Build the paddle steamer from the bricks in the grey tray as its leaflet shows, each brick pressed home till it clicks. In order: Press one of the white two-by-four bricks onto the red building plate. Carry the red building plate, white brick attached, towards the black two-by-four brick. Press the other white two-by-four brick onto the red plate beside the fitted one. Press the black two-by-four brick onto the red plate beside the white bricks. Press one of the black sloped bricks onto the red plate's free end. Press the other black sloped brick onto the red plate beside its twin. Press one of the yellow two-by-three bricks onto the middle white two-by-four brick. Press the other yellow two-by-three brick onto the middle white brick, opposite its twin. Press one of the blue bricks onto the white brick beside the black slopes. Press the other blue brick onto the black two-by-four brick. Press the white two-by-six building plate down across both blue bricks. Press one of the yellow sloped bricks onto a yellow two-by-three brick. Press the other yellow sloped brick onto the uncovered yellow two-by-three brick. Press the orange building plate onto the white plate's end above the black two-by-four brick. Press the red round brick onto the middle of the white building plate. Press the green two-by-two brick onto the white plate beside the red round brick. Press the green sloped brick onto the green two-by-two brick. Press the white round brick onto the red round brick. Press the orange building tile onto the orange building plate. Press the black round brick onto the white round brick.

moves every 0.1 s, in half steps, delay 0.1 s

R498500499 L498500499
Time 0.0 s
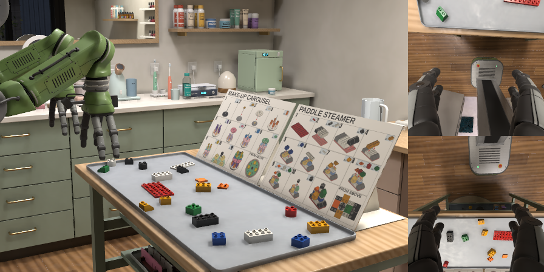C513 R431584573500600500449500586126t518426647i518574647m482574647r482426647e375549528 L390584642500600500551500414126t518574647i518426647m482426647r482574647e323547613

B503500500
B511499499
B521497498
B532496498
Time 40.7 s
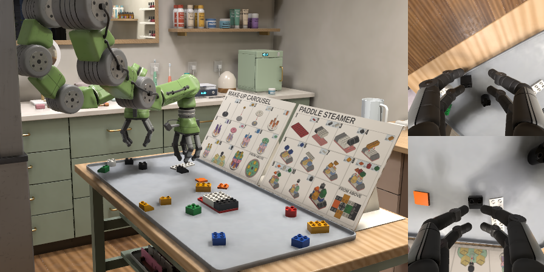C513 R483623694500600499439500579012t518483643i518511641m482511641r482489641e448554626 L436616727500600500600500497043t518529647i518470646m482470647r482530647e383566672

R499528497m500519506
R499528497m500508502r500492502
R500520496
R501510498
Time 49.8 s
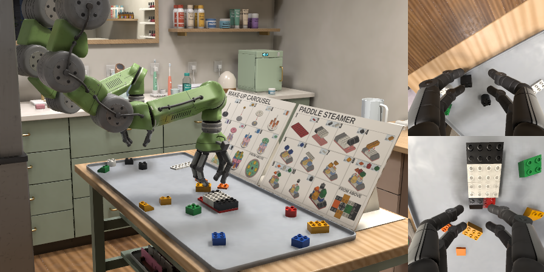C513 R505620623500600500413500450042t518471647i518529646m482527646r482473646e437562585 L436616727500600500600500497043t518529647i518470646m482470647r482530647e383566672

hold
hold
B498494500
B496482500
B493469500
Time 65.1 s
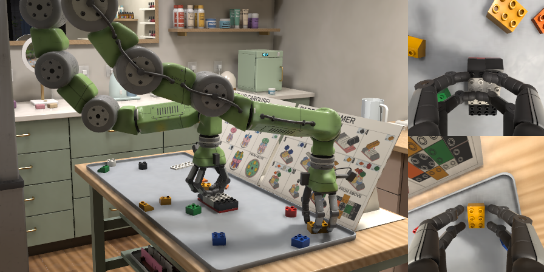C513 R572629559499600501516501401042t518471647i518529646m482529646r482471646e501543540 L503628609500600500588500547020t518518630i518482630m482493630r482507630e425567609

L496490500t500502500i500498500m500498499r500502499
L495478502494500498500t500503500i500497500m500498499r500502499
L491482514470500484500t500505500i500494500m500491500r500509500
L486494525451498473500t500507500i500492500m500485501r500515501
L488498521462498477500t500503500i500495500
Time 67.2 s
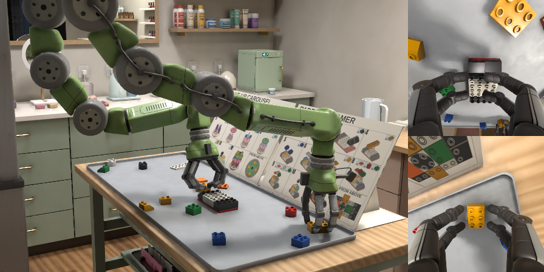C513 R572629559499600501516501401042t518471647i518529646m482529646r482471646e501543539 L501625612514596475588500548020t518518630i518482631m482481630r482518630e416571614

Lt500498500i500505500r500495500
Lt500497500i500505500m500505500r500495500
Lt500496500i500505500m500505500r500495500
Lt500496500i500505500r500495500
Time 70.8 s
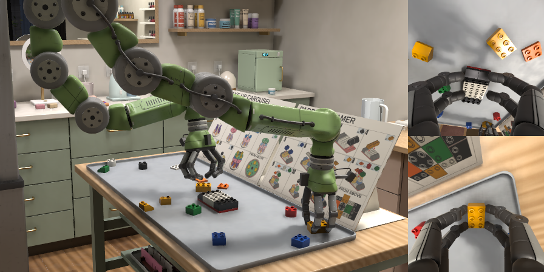C513 R572629558499600501516501401026t518480646i518523646m482521646r482479646e500543539 L498620626512597478571507570037t519526631i518473631m482473630r482527631e417569618

R497494501t500535479i500452468m500453469r500546470 L471498609502440516500
R496488500t500535480i500452469m500454470r500545471 L472498612502440516500t500499500r500499500
R490480505499498497500i500453470 L472498611504440517500
R477474515500496500500t500534481r500544472 L472502611505438515500t500499500i500501500m500501500r500499500
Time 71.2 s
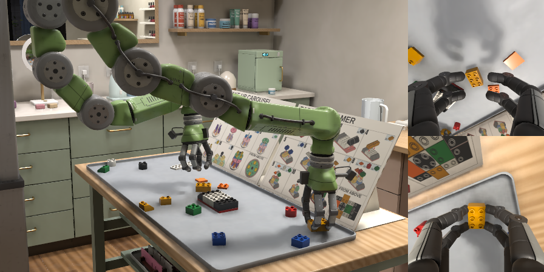C513 R572627559500600500517500401024t518482646i518522646m482521646r482480645e499544539 L493620650509598484534512593035t519525631i518474631m482474630r482526631e419568624

R461462530500494500500 L472504613506438513500
R444450545500492500500 L472506612506438513500
R427454558500488500500 L471506611506438511500
R417468567499486502500 L471510611506438511500
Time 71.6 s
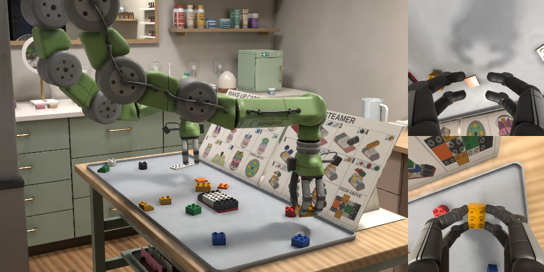C513 R561618568501600501523501403024t518481646i518522646m482521646r482480645e488547541 L487621674505599491487510599034t519525630i518475631m482475630r482525631e422565633

R411482571499484502500 L472512612507438509500
R409490575499484502500 L474512612508438507500
R409494575499486502500 L476514602508444507500
R410496573499486502500 L478516586509452505500
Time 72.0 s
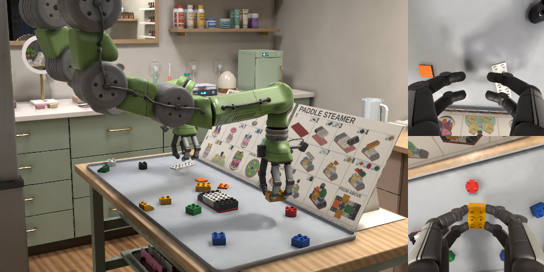C513 R542615583501600500533500406024t518481646i518522646m482521646r482480645e475551544 L481625697502600496445504583034t519525630i518475631m482475630r482525631e425560645

R410502573501484503500 L484514565507464503500
R411506571501484503500 L489508541506476502500
R417510565502486501500 L494502521504486501500
R430514555500490500500 L498500506
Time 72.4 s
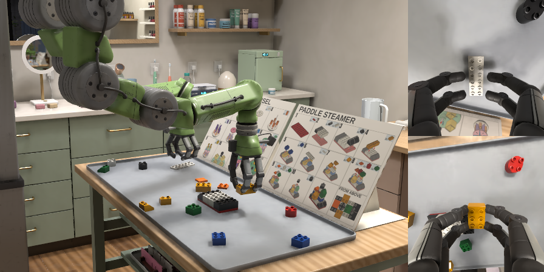C513 R524616599500600500544500410024t518481646i518522646m482521646r482480645e466554547 L479627708500600499429500571034t519525630i518475631m482475630r482525631e427557651

R448516540500492500500
R466510528502494501500
R480506514
R492502503
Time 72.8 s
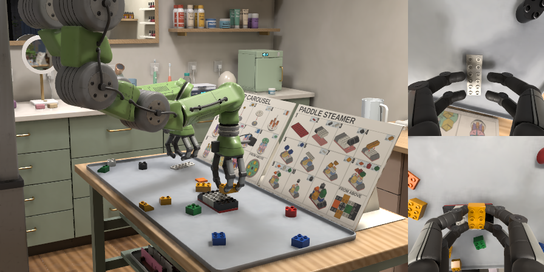C513 R516619606500600500547500412024t518482646i518522646m482521646r482480645e462555549 L479627708500600500429500571034t519525630i518475631m482475630r482525631e427557651

hold
R499498497
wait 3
R500498496
L500498496
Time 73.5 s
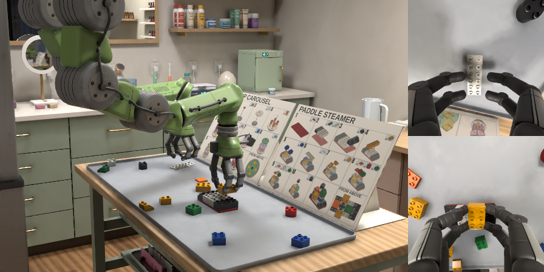C513 R515619606500600500547500412024t518481646i518522646m482521646r482480645e462555549 L479627708500600500429500571034t519525630i518475631m482475630r482525631e427557651

hold
hold
hold
R500502500500494500500
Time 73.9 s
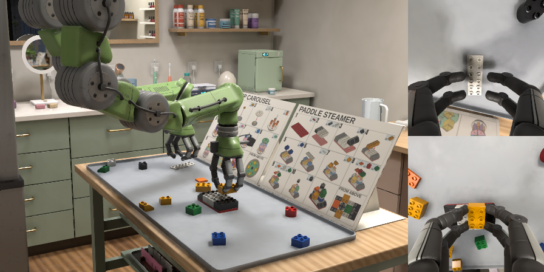C513 R516619606500600500547500412024t518482646i518522646m482521646r482480645e462555549 L479627708500600500429500571034t519525630i518475631m482475630r482525631e427557651

R501506503500490500500
R499510502500492500500
R498512499
R499512497
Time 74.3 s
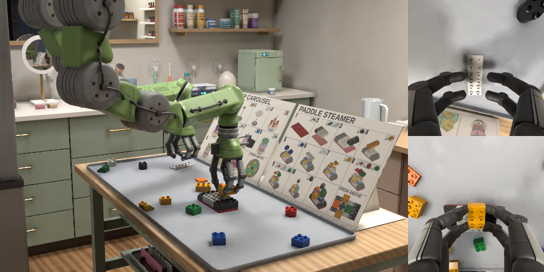C513 R516621606500600500552500415024t518482646i518522646m482521646r482480645e463555550 L479627708500600500429500571034t519525630i518475631m482475630r482525631e427557651

R500508496
R500506496
R500510496
R499514497
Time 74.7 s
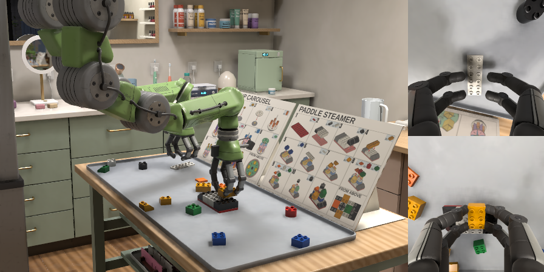C513 R516622606500600500552500415024t518481646i518522646m482521645r482480645e463556550 L479627708500600500429500571034t519525630i518475631m482475630r482525631e427557651

R498518495
R498522495
R498524495
R500518496
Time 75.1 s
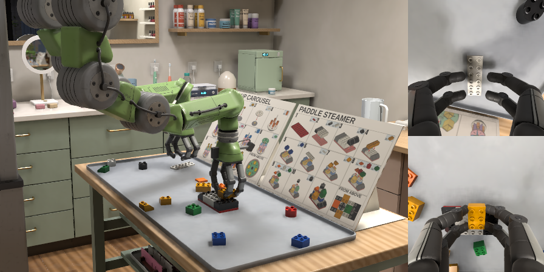C513 R516623606500600500552500415024t518482646i518522646m482521645r482480645e463556550 L479627708500600500429500571034t519525630i518475631m482475630r482525631e427557651

hold
R500512496
R500508496
R500506496
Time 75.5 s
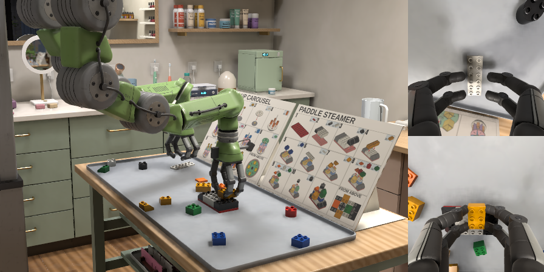C513 R516623606500600500552500415024t518481646i518522646m482521645r482480645e463556550 L479627708500600500429500571034t519525630i518475631m482475630r482525631e427557651

hold
hold
Rt500527487i500462480m500463481r500536481
R499504497t500510497i500486496m500486496r500514496
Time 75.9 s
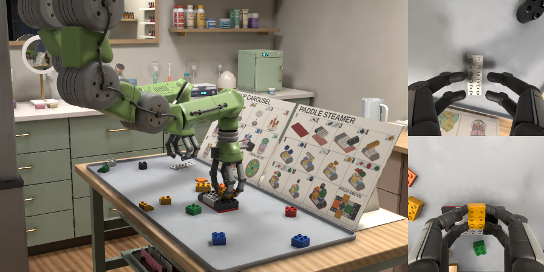C513 R516623606500600500552500415025t518481646i518522646m482521645r482480645e463556550 L479627708500600500429500571034t519525630i518475631m482475630r482525631e427557651

Rt500499500i500500501m500500501r500500501
R499502497t500499500i500501500m500501500r500499500
R500498496t500498500i500501500m500501500r500499500
R500488496t500498499i500501499m500501499r500499499
R499474497t500494500i500505500m500505500r500495500
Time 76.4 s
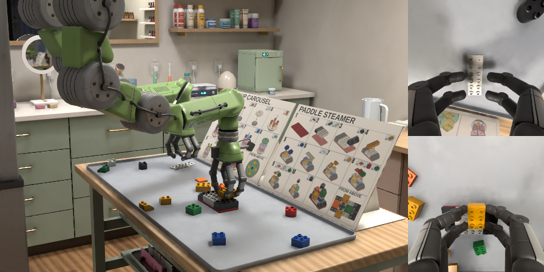C513 R516623606500600500552500415030t518478646i518525646m482523646r482477646e463556550 L479627708500600500429500571034t519525630i518475631m482475630r482525631e427557651

R496464500t500492500i500506500m500507500r500492500
R489468511500508500500t500494501m500506501r500494501
R483472528500516500500i500502501m500503501
R472474551500528500500
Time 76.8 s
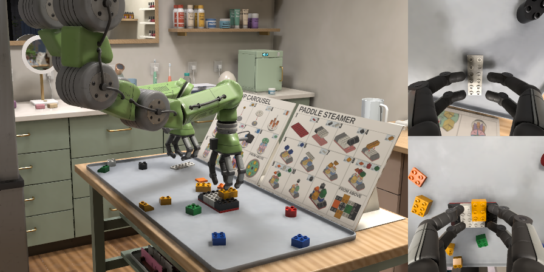C513 R514616609500600500547500412044t518471647i518530647m482530646r482471646e463554551 L479627708500600500429500571034t519525630i518475631m482475630r482525631e427557651

R462480571500538500500
R454498587500546500500
R449516594500548500500i500500499
R453526585502544501500
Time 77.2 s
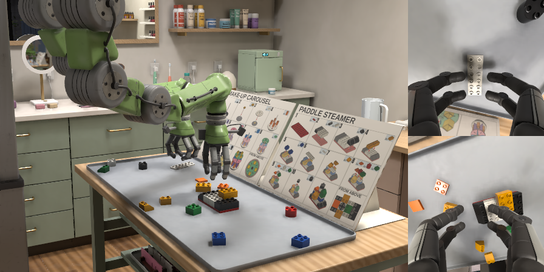C513 R505615627500600499517499401043t518470647i518530647m482530647r482470646e463552562 L479627708500600500429500571034t519525630i518475631m482475630r482525631e427557651

R461528569502538501500
R473522548502528501500
R482516530503518499500
R491520512
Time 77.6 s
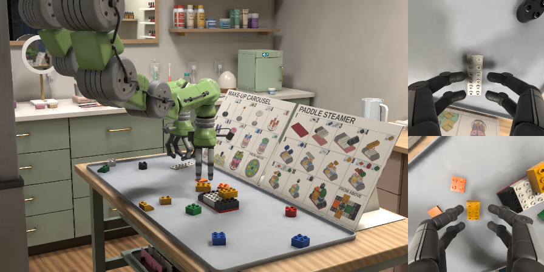C513 R499620639500600499496499400044t518470647i518530646m482530647r482470646e463551571 L479627708500600500429500571034t519525630i518475631m482475630r482525631e427557651

R497526501
R500530496502500501500
R499528497
R501520498
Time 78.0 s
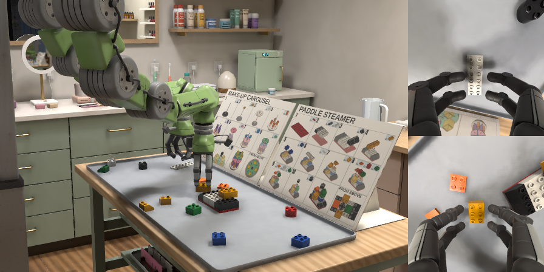C513 R498626639500600500495500400044t518470647i518530646m482530647r482470646e463552571 L479627708500600500429500571034t519525630i518475631m482475630r482525631e427557651

R499512497
hold
hold
hold
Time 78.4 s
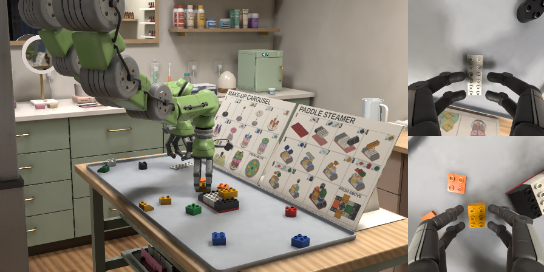C513 R498628640500600500495500400044t518470647i518530646m482530647r482470646e463553571 L479627708500600500429500571034t519525630i518475631m482475630r482525631e427557651

R498502495t500505500i500496500m500495500r500505500
R496506494
Rt500505500i500496500m500495500r500505500
Rt500505500i500496500m500495500r500505500
Rt500505500i500496500m500495500r500505500
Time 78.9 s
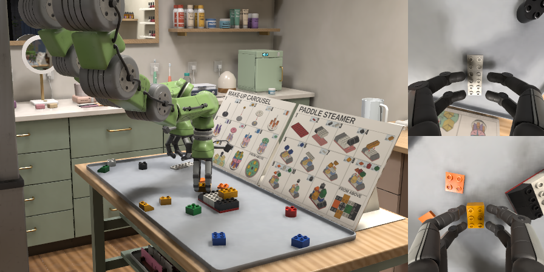C513 R498629639500600500495500400034t518476647i518526646m482525647r482475646e463553571 L479627708500600500429500571034t519525630i518475631m482475630r482525631e427557651

Rt500505500i500496500m500495500r500505500
Rt500501500i500499500m500499500r500499500
Rt500513495i500481494m500480493r500519493
Rt500526487i500463482m500462480r500537481
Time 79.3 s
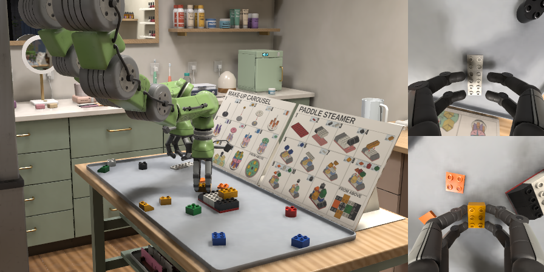C513 R498629639500600500495500400029t518479647i518524646m482523647r482477647e463553571 L479627708500600500429500571034t519525630i518475631m482475630r482525631e427557651

Rt500535480i500453470m500452468r500548469
R499492497
R498484493500498500500i500454471r500546470
R502464479500492500500
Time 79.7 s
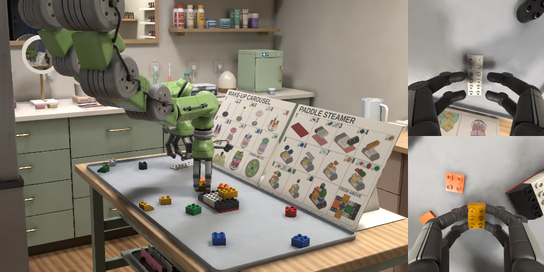C513 R498629639500600500495500400024t518481646i518522646m482521646r482480646e463553571 L479627708500600500429500571034t519525630i518475631m482475630r482525631e427557651

R506446462500486500500
R510436433500474500500e491496450 Le503500503
R513434411500464500500
R516448391499458502500
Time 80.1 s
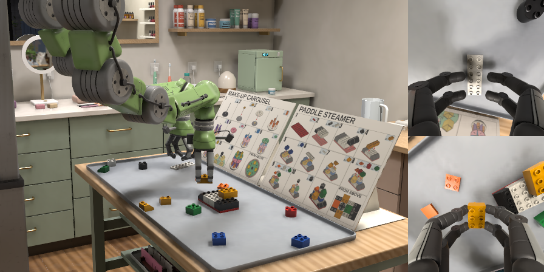C513 R500617629500600501509501400024t518481646i518522646m482521646r482480646e460553559 L479627708500600500429500571034t519525630i518475631m482475630r482525631e427557651

R519470383497454501500 L499496497
R517498393497456501500
R513516411498464499500
R510522435498474499500
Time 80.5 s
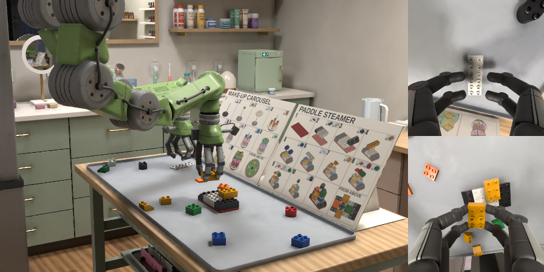C513 R503613607500600501539501408024t518481646i518522646m482521646r482480646e455555544 L479627708500600500429500571034t519525630i518475631m482475630r482525631e427557651

R505518459497484501500
R503508480498492499500
hold
hold
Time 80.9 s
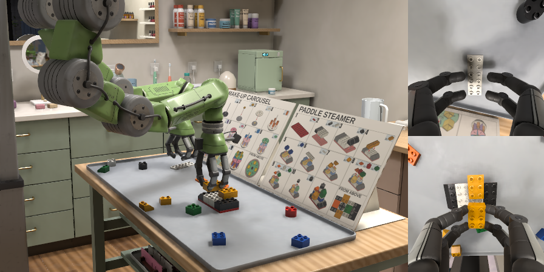C513 R505616600500600500549500413024t518481646i518522646m482521646r482480646e454556541 L479627708500600500429500571034t519525630i518475631m482475630r482525631e427557651

hold
R499504497500494500500
R499508497500490500500
R499516497
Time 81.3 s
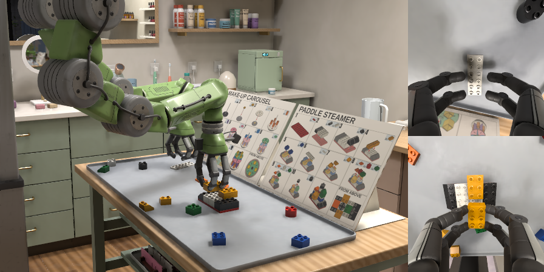C513 R505616600500600500551500414024t518481646i518522646m482521646r482480646e454556541 L479627708500600500429500571034t519525630i518475631m482475630r482525631e427557651

R501522498
R501520498
R501514498
R503508499
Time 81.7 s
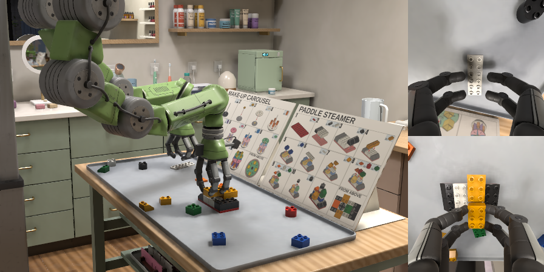C513 R505620600500600500553500415024t518481646i518522646m482521646r482480646e454557541 L479627708500600500429500571034t519525630i518475631m482475630r482525631e427557651

R503508499
R500506500
R500504500
R499502497
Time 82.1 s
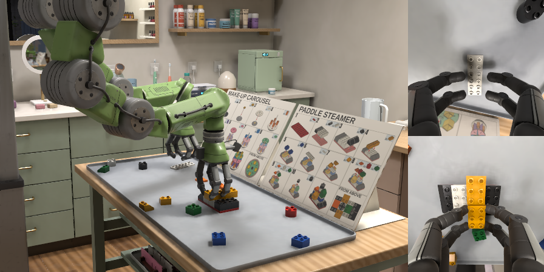C513 R505622600500600500553500415024t518481646i518522646m482521646r482480646e454558542 L479627708500600500429500571034t519525630i518475631m482475630r482525631e427557651

hold
hold
R499504497
R499508497
R499512497
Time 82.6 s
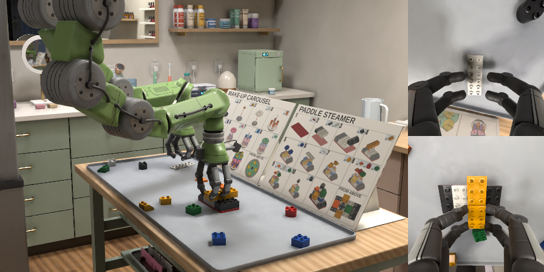C513 R505622600500600500553500415024t518482645i518522645m482521646r482480645e454558542 L479627708500600500429500571034t519525630i518475631m482475630r482525631e427557651

R499518497
R499518497
R499518497
hold
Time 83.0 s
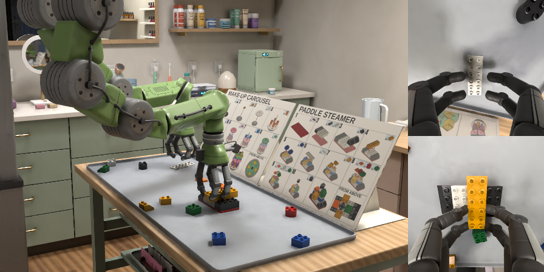C513 R505623600501600501553500415024t518482645i518522645m482521646r482480645e454558542 L479627708500600500429500571034t519525630i518475631m482475630r482525631e427557651

hold
R500512496
R500508496
R499506497
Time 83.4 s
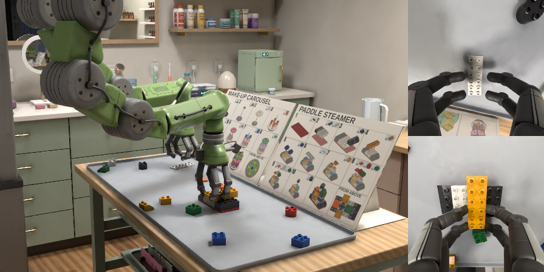C513 R506623600500600500553500415024t518482645i518522645m482521646r482480645e455558542 L479627708500600500429500571034t519525630i518475631m482475630r482525631e427557651

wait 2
Rt500518493i500474490m500473489r500526489
R499504497t500501500i500499500m500499500r500501500
Rt500499500i500501500m500501500r500499500
R499502497t500499500i500501500m500501500r500499500
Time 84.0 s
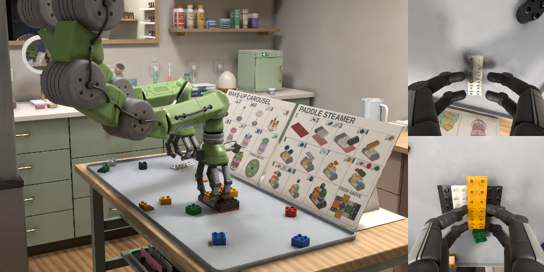C513 R505623600500600500553500415027t518480646i518524646m482522646r482479646e454558542 L479627708500600500429500571034t519525630i518475631m482475630r482525631e427557651

R500496496t500498500i500501500m500501500r500499500
R500486496t500498500i500501500m500501500r500498500
R499474497t500493500i500506500m500506500r500494500
R500466496r500494500
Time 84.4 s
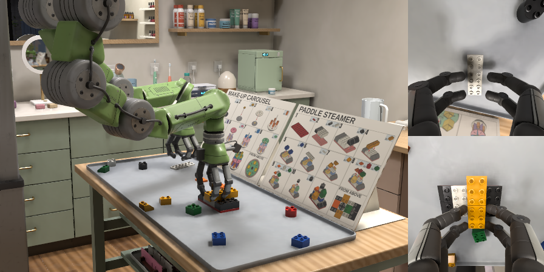C513 R506622600500600500553500415031t518478646i518525646m482524646r482477646e454558542 L479627708500600500429500571034t519525630i518475631m482475630r482525631e427557651

R508466484500508500500t500495500i500503500m500504500
R522470470500518500500
R539474448499530502500
R552476430499540502500
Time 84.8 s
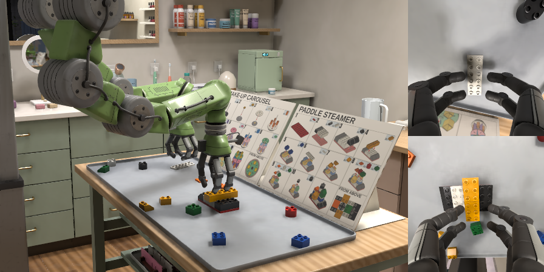C513 R509615596500600500545500411042t518471646i518530646m482529646r482471646e455556540 L479627708500600500429500571034t519525630i518475631m482475630r482525631e427557651

R564486415500550500500
R570496407500556500500
R574506402498558499500
R574508402498558499500
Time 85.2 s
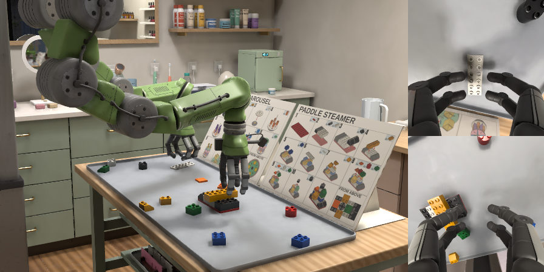C513 R523613578499600501509501400042t518471646i518530646m482529646r482471646e459556535 L479627708500600500429500571034t519525630i518475631m482475630r482525631e427557651

R574512402498560499500
R573516404498560499500
R575520404499558497500
R572522406499558497500
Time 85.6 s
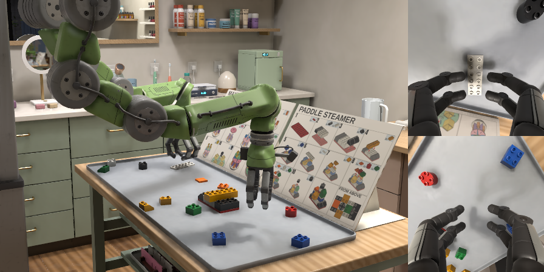C513 R539616558499600501466500406042t518471646i518530646m482529646r482471646e467557532 L479627708500600500429500571034t519525630i518475631m482475630r482525631e427557651

R564520415498550499500
R552516432498540499500
R536510452499528497500
R520510469499518497500
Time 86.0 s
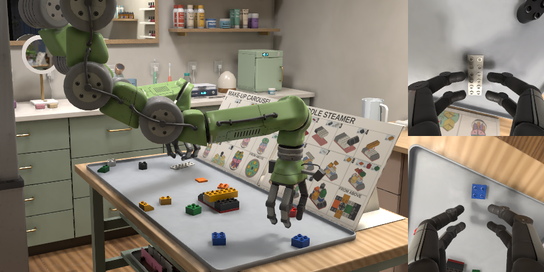C513 R552620541499600500436500423042t518471646i518530646m482529646r482471646e476556529 L479627708500600500429500571034t519525630i518475631m482475630r482525631e427557651

R508516486499510497500
R501524496
R498528499500500500500
R500526500
